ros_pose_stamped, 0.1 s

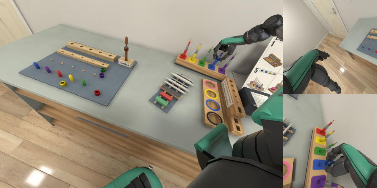R 390 -738 914, -1 -13 -99, 100 5 -1, 17, tips 14 31 125, 24 62 126, 7 63 126, -10 40 66, -21 39 59. L 484 288 1290, 0 0 -100, -95 -30 0, 96, tips 15 12 123, 21 -106 124, 4 -106 125, -13 -107 122, -28 -104 102. Base. Head -32 39. Camera 167 -46 1204, 50 -42 -76, -52 -84 12
right_pose: {position: {x: 0.3901, y: -0.7384, z: 0.9143}, orientation: {x: 0.686, y: 0.725, z: -0.048, w: 0.041}}
right_gripper: {position: 0.0166}
right_thumb: {thumb_x: 0.0142, thumb_y: 0.0305, thumb_z: 0.1249}
right_index: {index_x: 0.0239, index_y: 0.0616, index_z: 0.1257}
right_middle: {middle_x: 0.0067, middle_y: 0.0626, middle_z: 0.1261}
right_ring: {ring_x: -0.0098, ring_y: 0.0402, ring_z: 0.0659}
right_little: {little_x: -0.0211, little_y: 0.0393, little_z: 0.0592}
left_pose: {position: {x: 0.4838, y: 0.2878, z: 1.2897}, orientation: {x: -0.806, y: 0.592, z: 0.000, w: 0.000}}
left_gripper: {position: 0.0960}
left_thumb: {thumb_x: 0.0151, thumb_y: 0.0120, thumb_z: 0.1231}
left_index: {index_x: 0.0211, index_y: -0.1057, index_z: 0.1242}
left_middle: {middle_x: 0.0040, middle_y: -0.1062, middle_z: 0.1253}
left_ring: {ring_x: -0.0125, ring_y: -0.1069, ring_z: 0.1215}
left_little: {little_x: -0.0281, little_y: -0.1044, little_z: 0.1022}
base: {forward: 0.0000, left: 0.0000, turn_left: 0.000}
head: {pan: -0.566, tilt: 0.682}

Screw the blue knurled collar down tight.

right_pose: {position: {x: 0.3911, y: -0.7380, z: 0.9132}, orientation: {x: 0.826, y: 0.559, z: -0.060, w: 0.035}}
right_gripper: {position: 0.0000}
right_thumb: {thumb_x: 0.0163, thumb_y: 0.0430, thumb_z: 0.1213}
right_index: {index_x: 0.0229, index_y: 0.0561, index_z: 0.1240}
right_middle: {middle_x: 0.0057, middle_y: 0.0570, middle_z: 0.1236}
right_ring: {ring_x: -0.0098, ring_y: 0.0402, ring_z: 0.0630}
right_little: {little_x: -0.0211, little_y: 0.0393, little_z: 0.0563}
left_pose: {position: {x: 0.4846, y: 0.2874, z: 1.2895}, orientation: {x: -0.806, y: 0.592, z: 0.000, w: 0.001}}
base: {forward: -0.0001, left: 0.0000, turn_left: 0.000}
head: {pan: -0.566, tilt: 0.681}
